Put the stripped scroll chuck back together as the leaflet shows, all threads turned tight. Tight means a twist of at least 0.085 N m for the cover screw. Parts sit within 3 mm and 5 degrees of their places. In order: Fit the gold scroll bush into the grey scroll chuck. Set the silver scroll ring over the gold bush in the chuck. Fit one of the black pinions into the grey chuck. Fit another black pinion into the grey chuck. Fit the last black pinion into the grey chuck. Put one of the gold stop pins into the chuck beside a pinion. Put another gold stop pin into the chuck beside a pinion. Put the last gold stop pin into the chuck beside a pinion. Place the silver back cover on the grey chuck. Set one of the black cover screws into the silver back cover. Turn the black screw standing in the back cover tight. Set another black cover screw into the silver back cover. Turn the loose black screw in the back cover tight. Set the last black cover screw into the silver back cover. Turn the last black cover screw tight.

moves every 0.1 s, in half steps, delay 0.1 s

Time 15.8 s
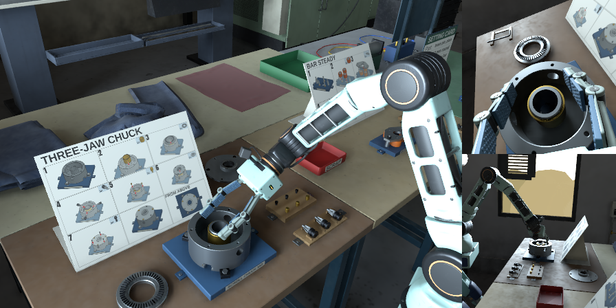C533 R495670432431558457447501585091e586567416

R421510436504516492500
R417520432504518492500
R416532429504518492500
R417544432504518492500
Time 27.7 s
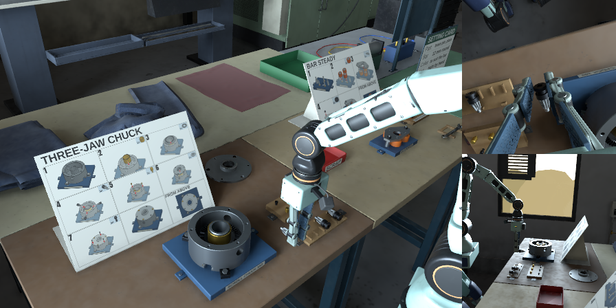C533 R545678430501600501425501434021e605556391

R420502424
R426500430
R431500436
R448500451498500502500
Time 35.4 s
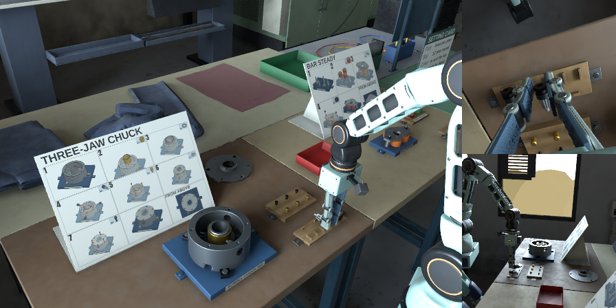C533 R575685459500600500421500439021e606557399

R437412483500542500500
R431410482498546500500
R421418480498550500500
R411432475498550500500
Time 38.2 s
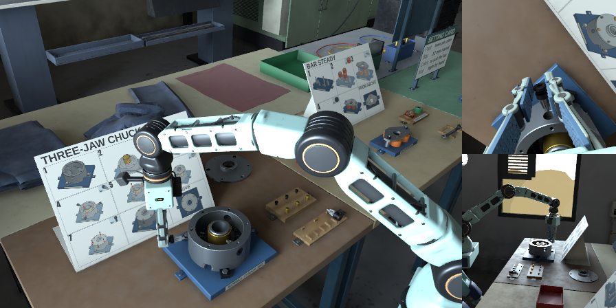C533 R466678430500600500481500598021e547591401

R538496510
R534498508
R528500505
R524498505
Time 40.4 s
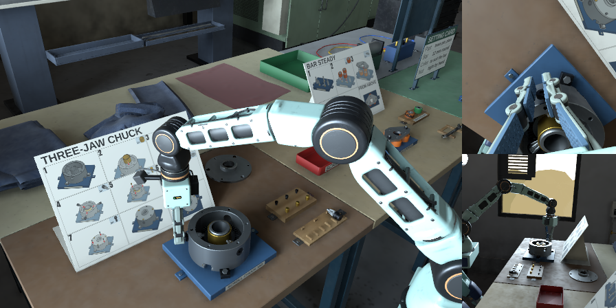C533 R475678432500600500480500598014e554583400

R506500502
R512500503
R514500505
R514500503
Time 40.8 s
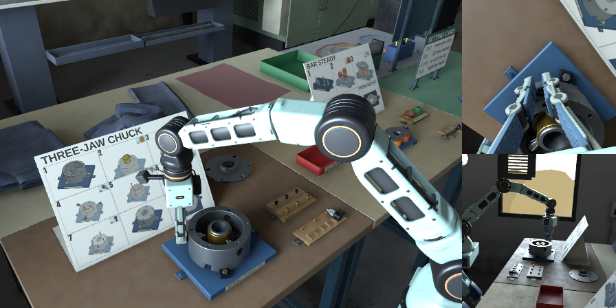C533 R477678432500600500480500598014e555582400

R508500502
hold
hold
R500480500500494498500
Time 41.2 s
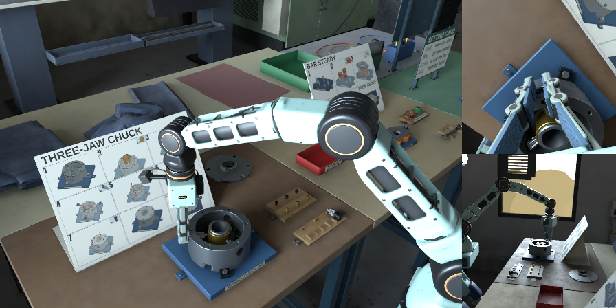C533 R478678433499600500480500598014e556581400

R500462502500484498500
R529448512500466502500
R569452524500452502504
R618454540502442496500
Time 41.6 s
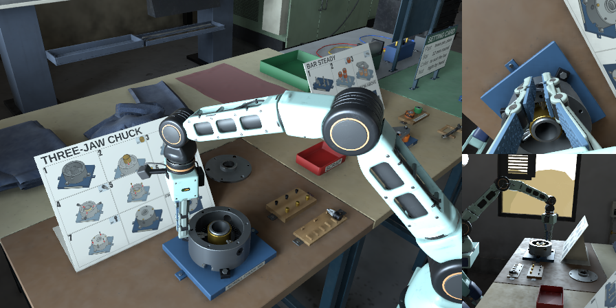C533 R478673432496600499460499592015e561577400

R512490501500500502500 B500500500
hold
hold
R510496503
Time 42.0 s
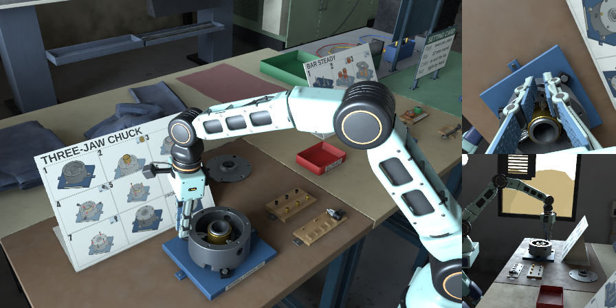C533 R478672431493600499460498592017e561576400

hold
R510496505500500496496
R508498504
R506500502
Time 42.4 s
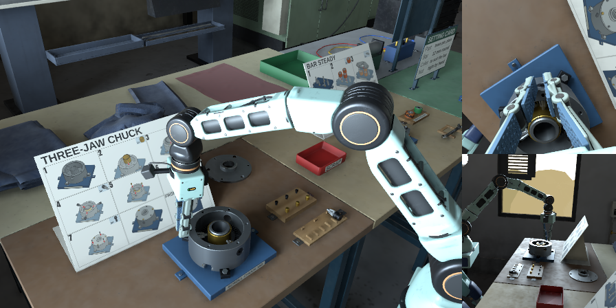C533 R478672431493600499460498592014e561577400

hold
R504500502
R504488502500498492500
R506468502503496486500
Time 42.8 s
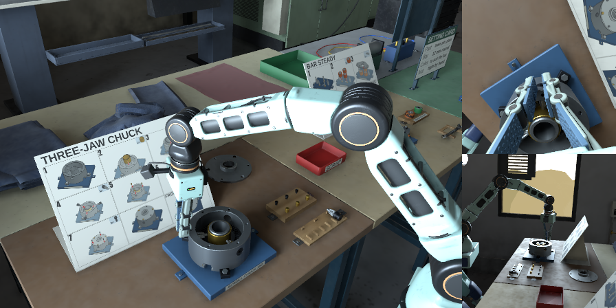C533 R478671431496600499459499591014e560578400

R533468514503484488500
R571486524500466494504
R600498535498454498500
R612498538500446500506
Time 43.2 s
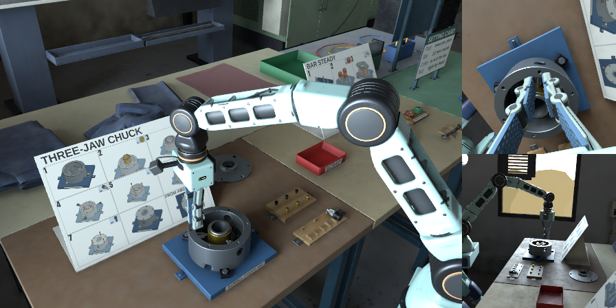C533 R488667435501600500445501583016e563575401

R616498538500444500500
R618496538498444500500
R616496540498444498500
R614498540500446498504
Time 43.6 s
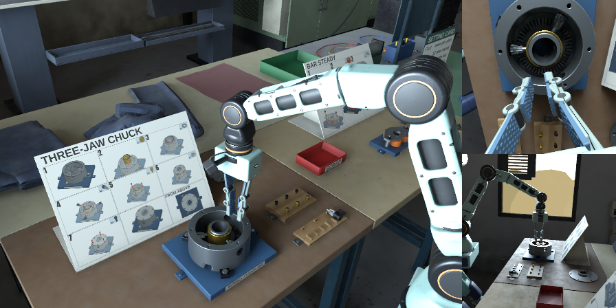C533 R514666444500600500416500554020e581565402

R616498540500446498500
R618498540500444498500
R614500540500444498500
R614502540500446498503
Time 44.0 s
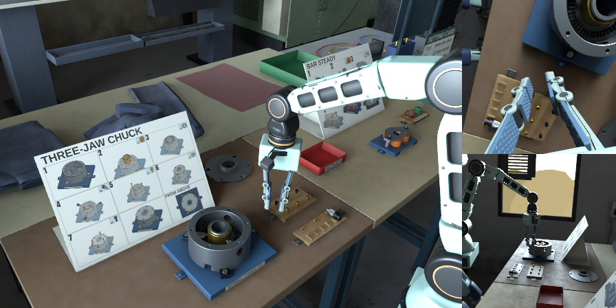C533 R542666453501600500401501510024e599558399

R614510540498444498500
R612520540500444498500
R608532538500444498500
R606544536500444498500
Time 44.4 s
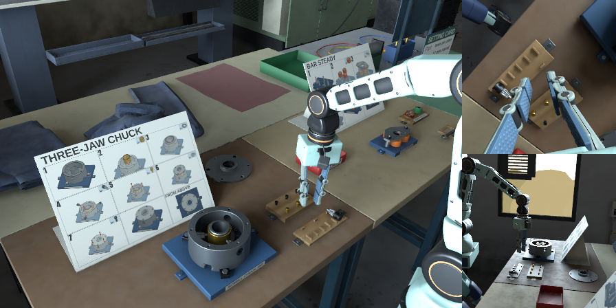C533 R563669461501600500403501474027e605557397

R598550533500448498500
R587550531500452498500
R567540524500462498500
R545528516500474500500
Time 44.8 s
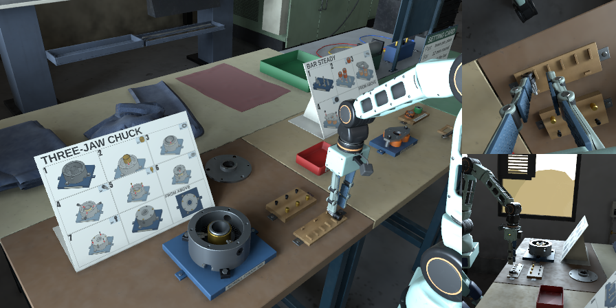C533 R585681468501600499421500439027e607558402

R522514507502486500500
R508504502502496498500
hold
hold
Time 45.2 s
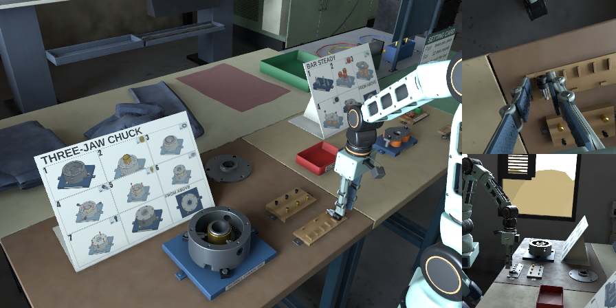C533 R588683469501600500425501434027e607558403

hold
hold
R498518498500500502500
R498536498500502502500
R500542498500502502500
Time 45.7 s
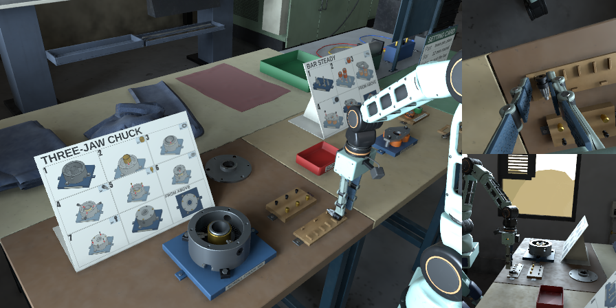C533 R588685469501600500425501434027e606558406

R500534498
R500518498
hold
hold
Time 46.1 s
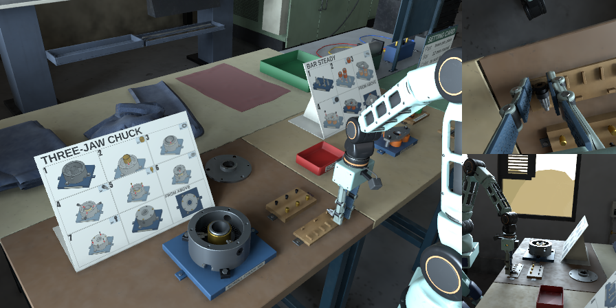C533 R588691469500600500424500435027e605559408

R500500500500500500481
hold
hold
hold
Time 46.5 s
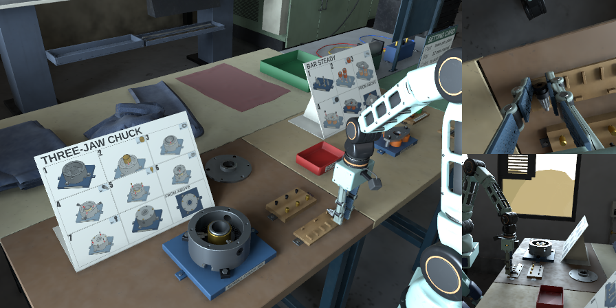C533 R588691469500600500424500435021e605559408

hold
hold
R494478500500492500500
R482456501500480500500
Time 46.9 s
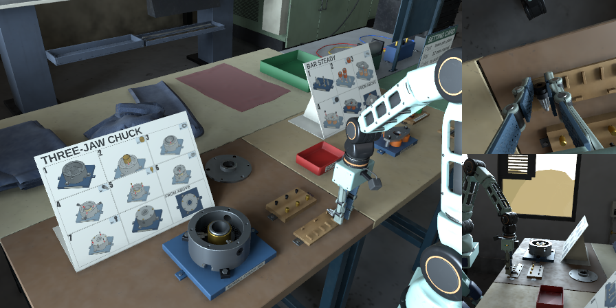C533 R587689469500600500426500433021e605559407

R452444501500458500500
R424446502500436500500
R408462501500420500500
R400482501500412500500
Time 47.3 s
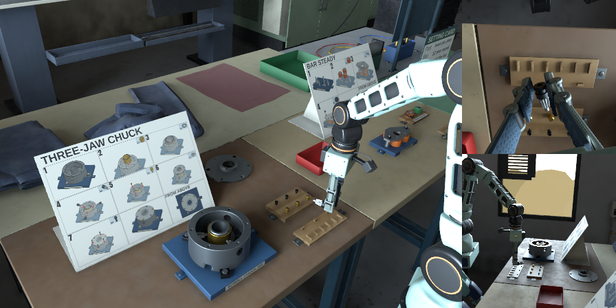C533 R573679469500600500461500408021e605558404

R388494502500406502500
R380498502500406502500
R376500501500406502500
R376500501500408502500
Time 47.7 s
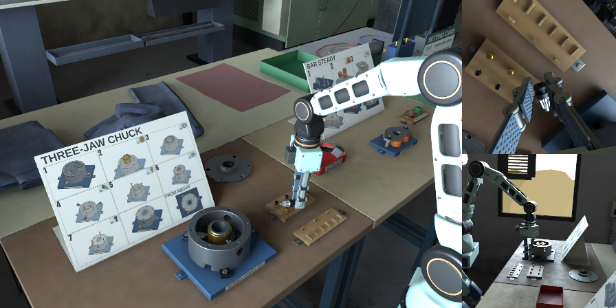C533 R548678469501600500530499405021e596562412

R376500501500408502500
R380500502502408504500
R394500502500412504500
R416500502500422502500
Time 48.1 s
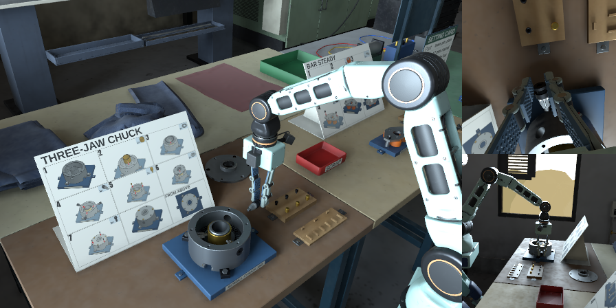C533 R523678470501600500583499445021e585570421

R436500503500448502500
R452500501502476502500
R474500501
R492500500500498502500
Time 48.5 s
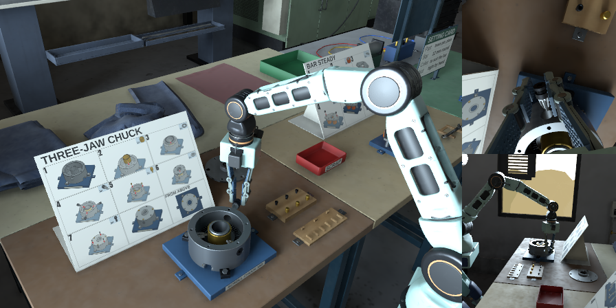C533 R512678470501600500595499468021e580575425

hold
hold
R495500484
R490500469
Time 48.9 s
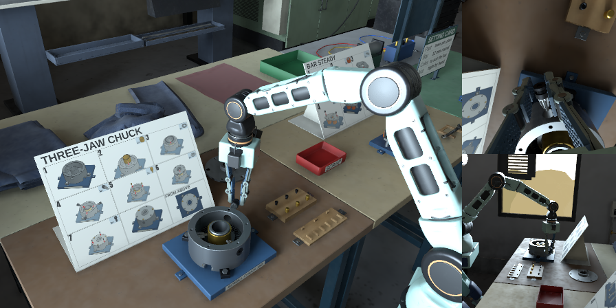C533 R512678470500600500595500468021e580575425

R490500465
R491500472500498500500
R491498476
R493500478
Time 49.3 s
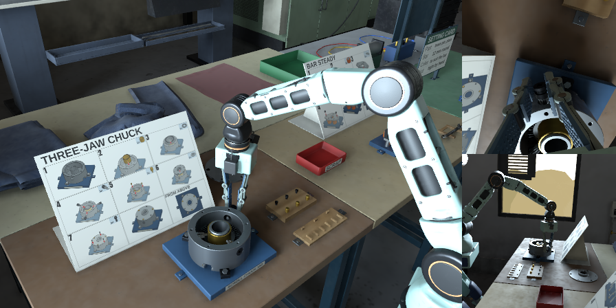C533 R509678462500600500595500469021e579573422

R493500480
R493500480
hold
hold
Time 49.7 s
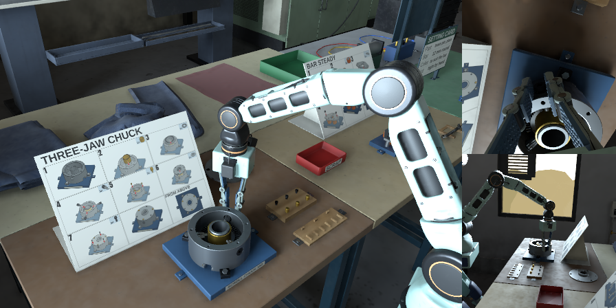C533 R508678459500600500595500469021e579573420

R500502500
hold
R500502500500500500510
R500502500500500500506
hold
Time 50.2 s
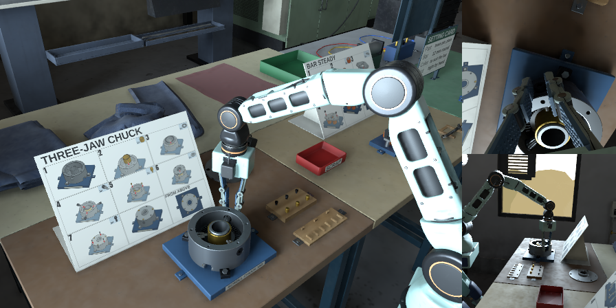C533 R508678459500600500595500469025e579573421

hold
hold
hold
R503500510500502500500
R507500520500502500487
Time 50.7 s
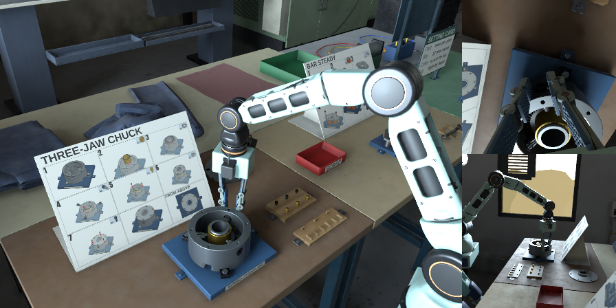C533 R508678459500600500595500469027e579573421

hold
R502500504
R500500500
R500500500
